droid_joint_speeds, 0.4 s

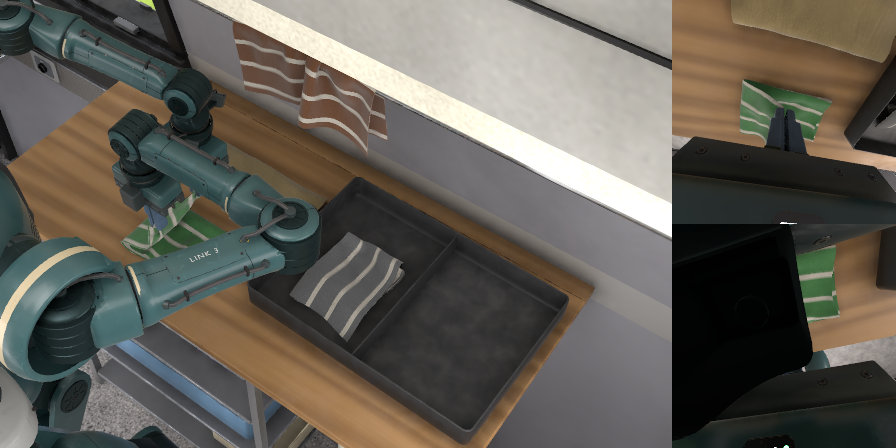R joints 85 28 -88 121 84 -91 94, 345 -55 103, 4 1 -100, -2 -100 -1, 3. L joints 101 1 -106 80 107 -77 -106, 439 -60 106, -5 1 -100, 0 -100 -1, 2. Torso joints 381. Base. Camera -254 -878 1290, 50 38 -78, 60 -80 0

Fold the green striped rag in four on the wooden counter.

[-0.11, 0.33, -0.18, 0.13, -0.21, 0.18, -0.18, 0.99, -0.18, -0.36, -0.11, -0.42, -0.02, 0.10, -0.06, 1.00, 0.000, 0.000, 0.000, 0.000]
